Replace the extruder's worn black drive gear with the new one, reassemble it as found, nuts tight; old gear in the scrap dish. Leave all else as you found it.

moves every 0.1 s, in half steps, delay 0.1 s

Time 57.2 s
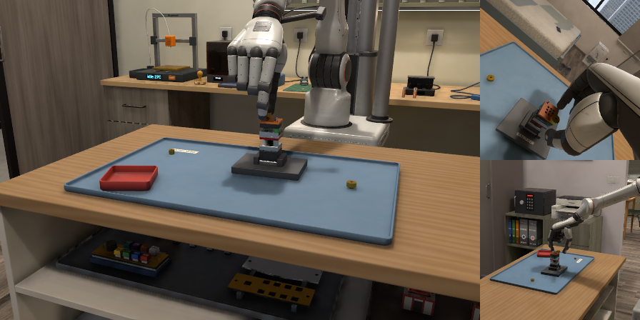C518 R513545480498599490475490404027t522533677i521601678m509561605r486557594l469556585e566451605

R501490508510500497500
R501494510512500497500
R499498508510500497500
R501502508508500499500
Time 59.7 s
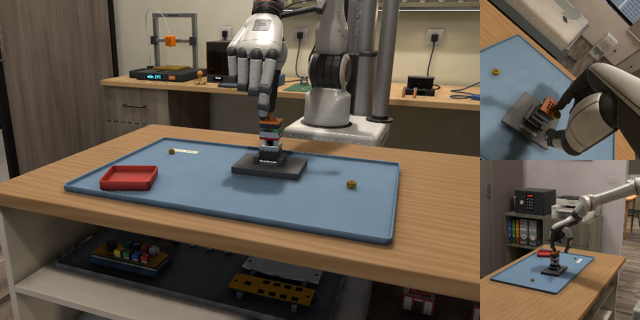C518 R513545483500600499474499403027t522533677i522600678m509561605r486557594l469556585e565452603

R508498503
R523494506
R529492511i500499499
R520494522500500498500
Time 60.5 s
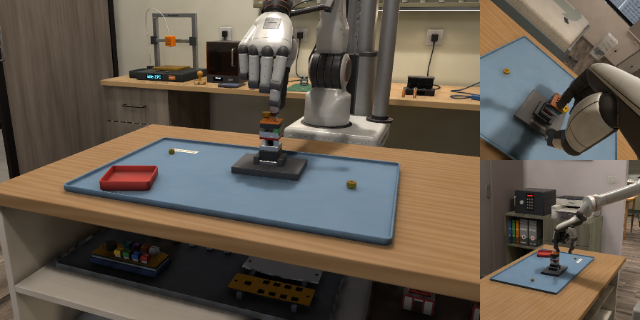C518 R519544489500600499475499403028t522533677i522601678m509561605r486557594l469556585e569451610

R482500520502500500500
R473500515
R473500507
R474500497i499501501
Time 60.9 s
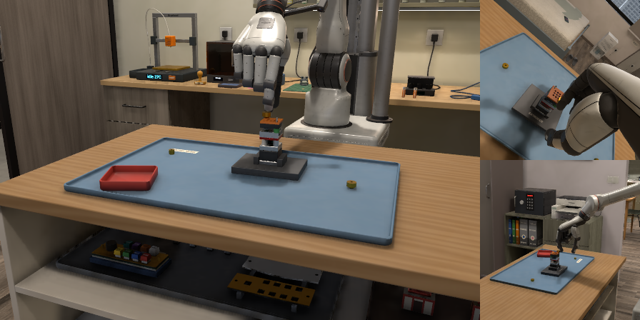C518 R515544492500600499475500403026t522533677i522598678m509561605r486557594l469556585e569451612

R477500488
R486502481i499504501
R495500476
R504500477i500504500
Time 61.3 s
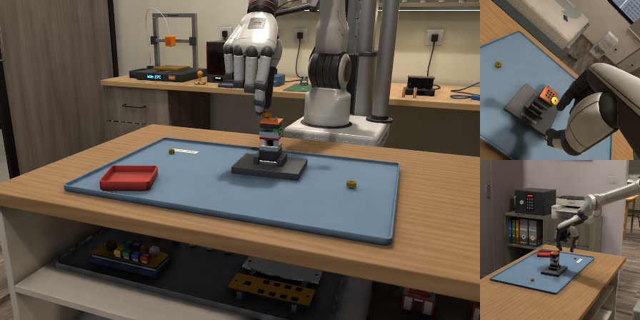C518 R511544490501600500475500403025t522533677i521597678m509561605r486557594l469556585e567451608

R510500479i500504500
R518500484i500503500
R523498489i500501500
R526498497i500499500
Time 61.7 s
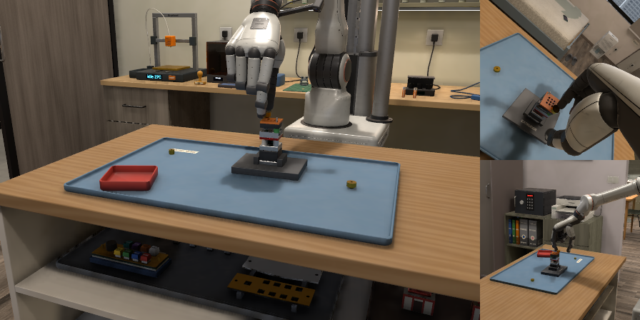C518 R513544485500600500474500403028t522533677i521603678m509562605r486557594l469556585e566451605

R525498505
R522500514i501496499
R516500520i501495499
R509498525i501493499
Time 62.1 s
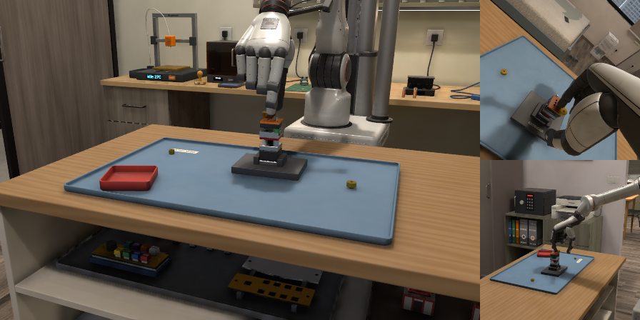C518 R518544486500600500475500403029t522533677i521605678m509562605r486557594l469556585e567451607

R501498526i500493499
R491498525i500494499
R482500522i499496500
R473500515
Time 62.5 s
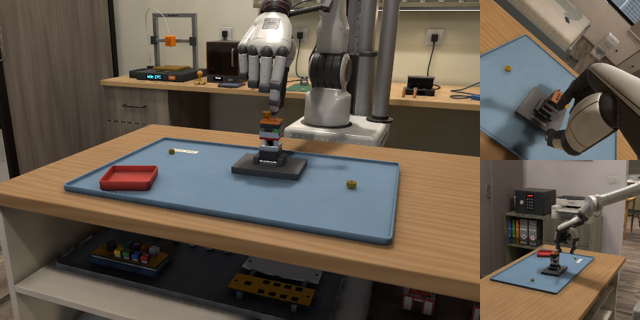C518 R518544491500600500475500403026t522533677i522597677m509561605r486557594l469556585e569451611

R472500505i499501500
R475498497i500502500
R479498490i500504500
R486498481i499506501
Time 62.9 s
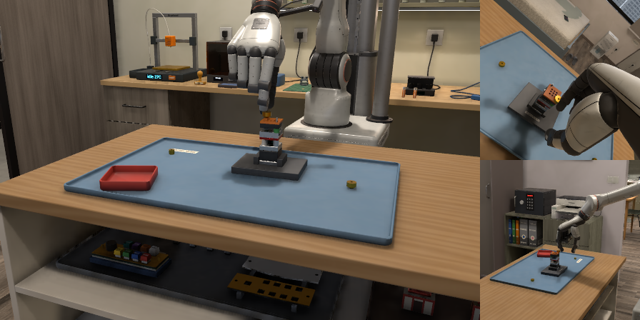C518 R513544492501600500475500403025t522533677i522596677m509561605r486557594l469556585e568451610

R495498476i499506501
R504498477
R512500481i500506501
R518500484
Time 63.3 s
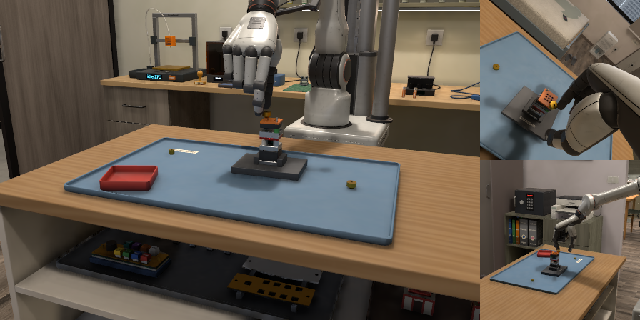C518 R511544487501600500474500403027t522533677i521601678m509562605r486557594l469556585e566451606

R521500490
R524500497i500498500
R523498508i500497500
R520498514i500496500
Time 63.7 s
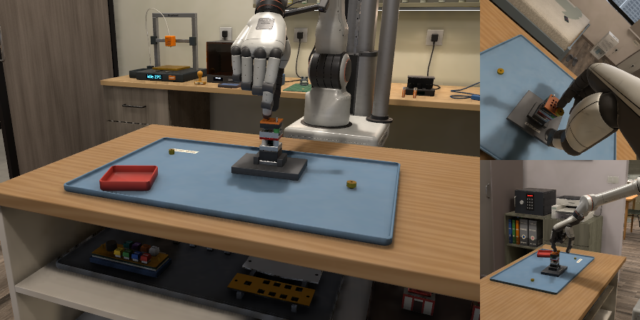C518 R515544485500600500475500403029t522533677i521604679m509562605r486557594l469556585e566451606

R516498518
R511500523i501493499
R501500526i501492498
R491498527i500493498
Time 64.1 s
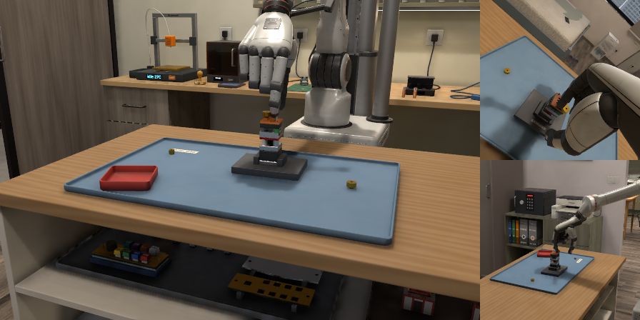C518 R519544488500600500475500403029t522533677i522604679m509561605r486557594l469556585e569451610

R482498522i499496499
R473498515
R473498507i499501501
R475498497i500502501
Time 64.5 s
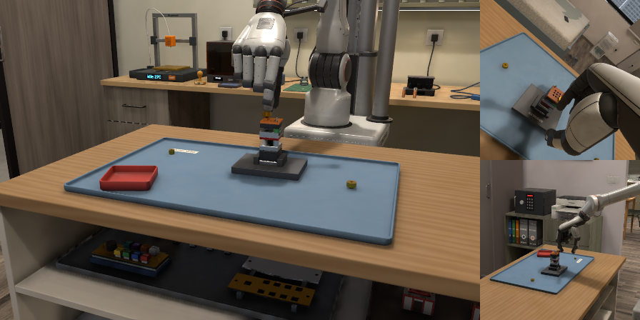C518 R515544492501600500475500403025t522533677i522597677m509561605r486557594l469556585e569451612

R479500494i500503501
Ri499505501
Ri499504500
R502498500i499505500
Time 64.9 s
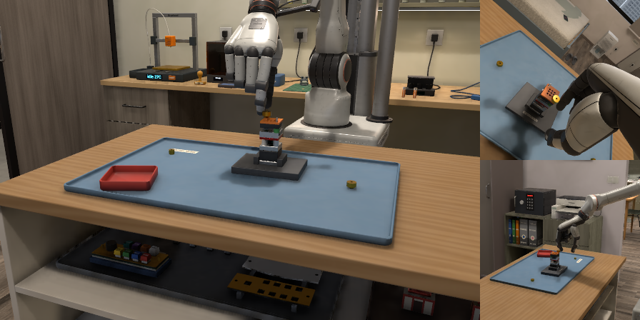C518 R512544492501600500475500403025t522533677i522597678m509561605r486557594l469556585e568451609

hold
R499498494
R496498484i500505501
R498498478
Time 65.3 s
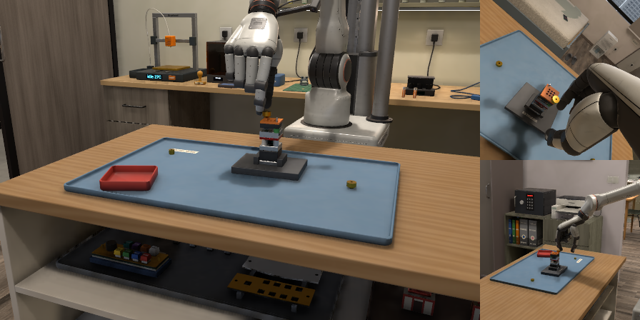C518 R512544491500600500474500403026t522533677i521599678m509562605r486557594l469556585e568451609

R504500477
R512500479i500503500
R516500484
R521498492i500499500
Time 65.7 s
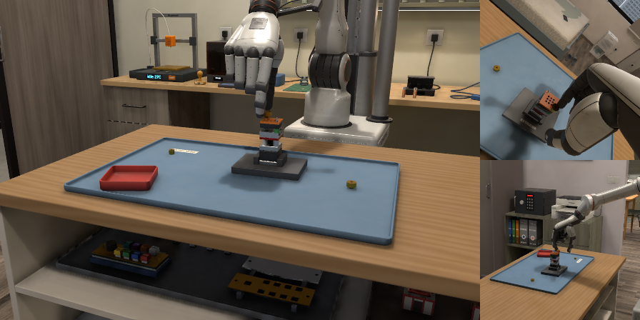C518 R512544486500600500474500403029t522533677i521604678m509562605r486557594l469556585e566451606

R522498500i500497500
R521498506i500496500
R519498512
R516498518i501494499
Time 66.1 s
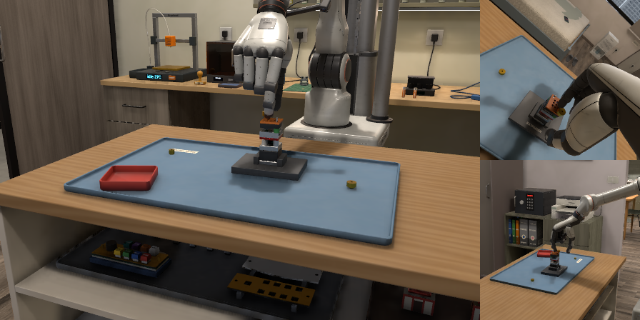C518 R517544485500600500475500403029t522533677i521605679m509561605r486557594l469556585e567451606

R511498525i501492499
R501500528
R491500525i500494499
R482498520i499497499
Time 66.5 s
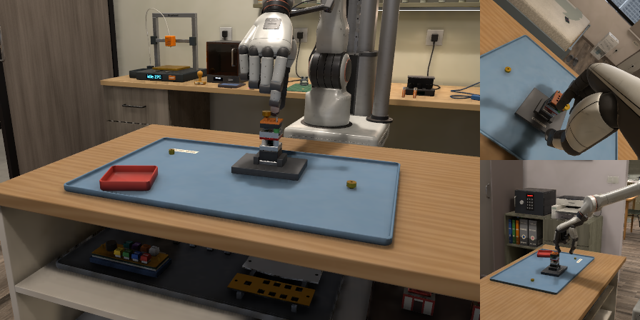C518 R519544489500600500475500403026t522533677i522599678m509561605r486557594l469556585e569451611

R475498515
R473498507i499502500
R474500497i500503501
R479500488i500503501
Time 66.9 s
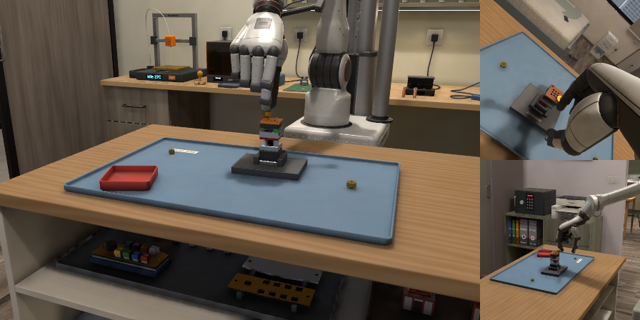C518 R515544492501600500475500403025t522533677i521597677m509561605r486557594l469556585e569451611

R486498481i500505501
R496498478i499505501
R503500475i499507501
R512500477
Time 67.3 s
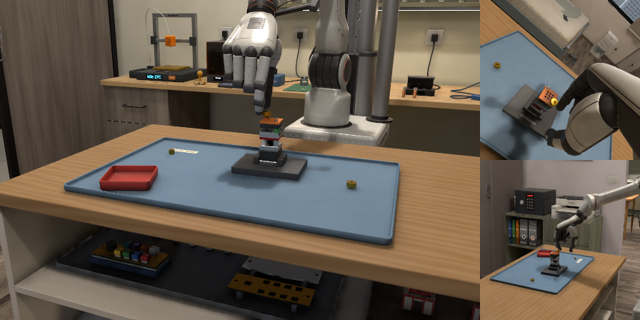C518 R511544489501600500474500403025t522533677i521597678m509561605r486557594l469556585e566451607

R518500482i500505500
R523498489i500501500
R524498497i501499500
R523498506i501497500
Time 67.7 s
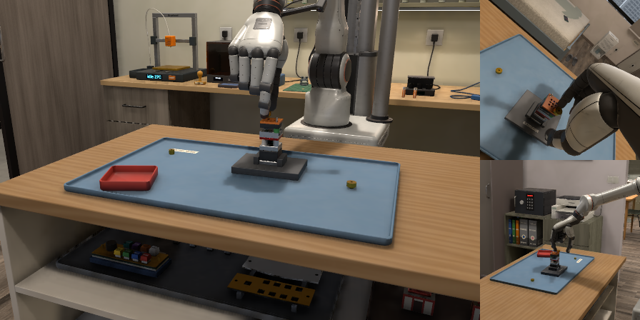C518 R515544485501600500475500403029t522533677i521605678m509561605r486557594l469556585e566451605

R520498514i500496500
R516498518i500495499
R509498523i500494499
R501500526i500493499
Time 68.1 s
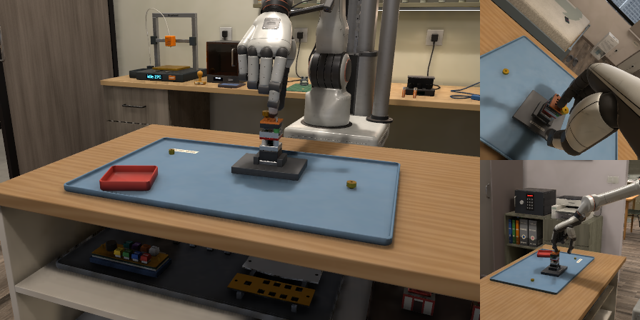C518 R519544487500600500475500403029t522533677i522604679m509561605r486557594l469556585e568451609

R491498527i500494499
R482498522i499497500
R473498515
R472500505i499501500
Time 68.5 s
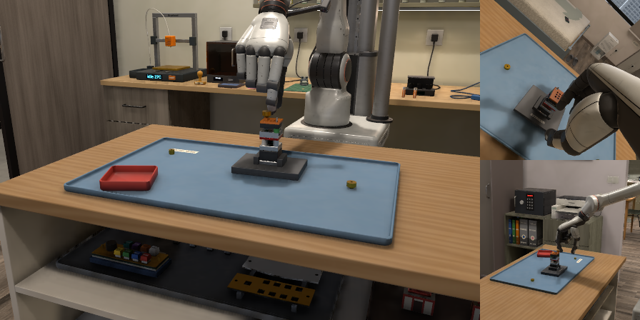C518 R517544492500600500475500403026t522533677i522597678m509561605r486557594l469556585e570451612

R474500497
R479500488i499503500
R486498481
R496498478i499505501
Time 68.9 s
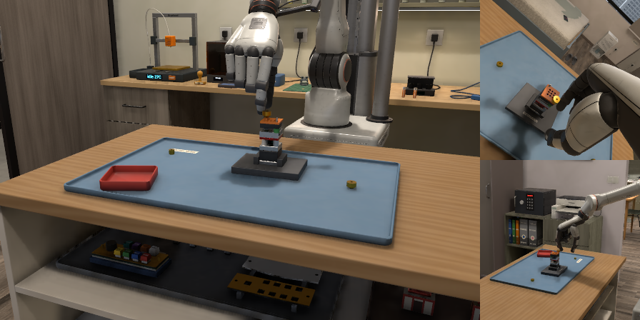C518 R512544491501600500475500403025t522533677i521596677m509561605r486557594l469556585e568451609

R504500477i499506501
R509500475
R515500472
R513498472i501501500
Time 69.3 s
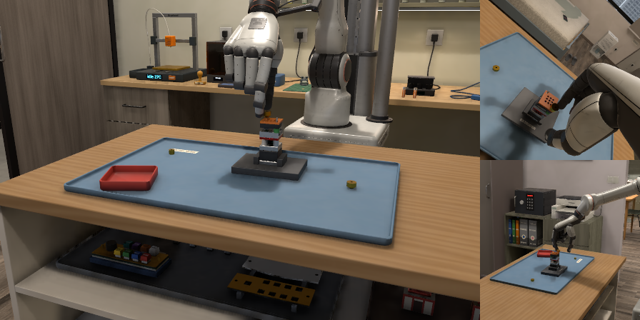C518 R512544485501600500474500403028t522533677i520602678m509562605r486557594l469556585e566451605

R503496474496500502500i501499500
R496498482494500503500i501498500
Ri500498500
R500500500
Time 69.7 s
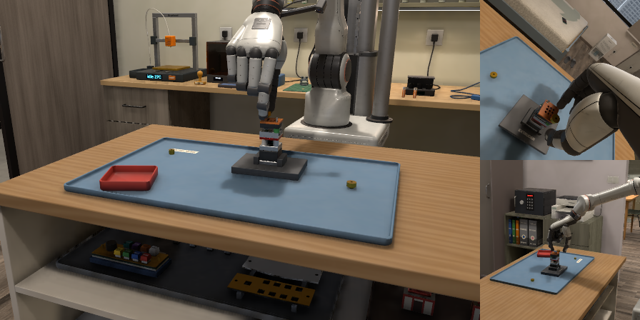C518 R513544480499600498475498403027t522533677i522601678m509561605r486557594l469556585e564452602

hold
hold
hold
Rt500505500i500494500
hold
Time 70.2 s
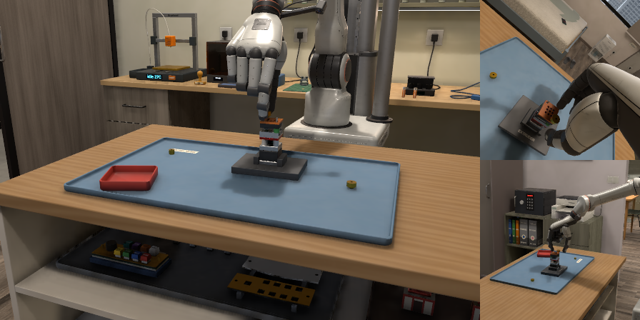C518 R513544480499600498475498403027t522533677i522601678m509561605r486557594l469556585e564452602

Ri500494500
Rt500504500i500494500
Ri500494500
Rt499504500i500493500
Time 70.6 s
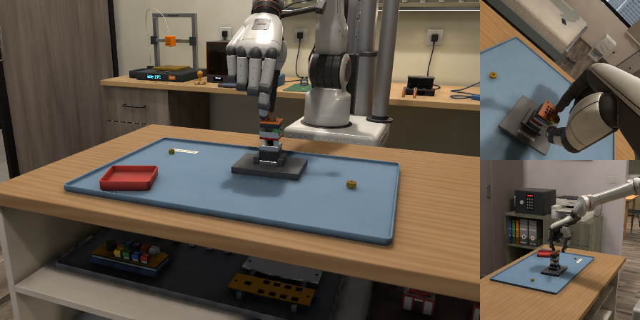C518 R513544480499600498475498403017t522539677i522593679m509561605r486557594l469556585e564452602

Rt499504500i500493500
Rt500504500i501493500
Rt500504500i501493500
Rt500504500i501493500
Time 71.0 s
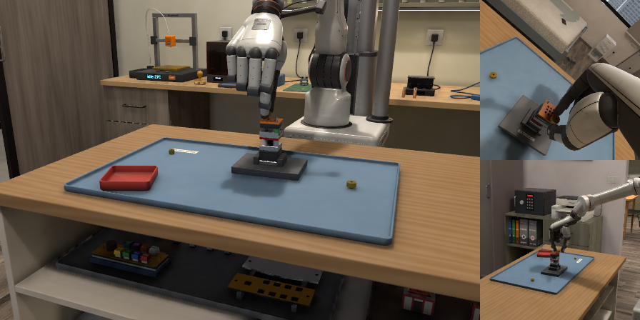C518 R513544480499600498475498403008t521544677i522584679m509561605r486557594l469556585e564452602

Rt500505500i500498499
Rt500505500
Rt500503499i501492498r500500499l501500499
Rt501506498i502487497m500500496r500500496l501500496
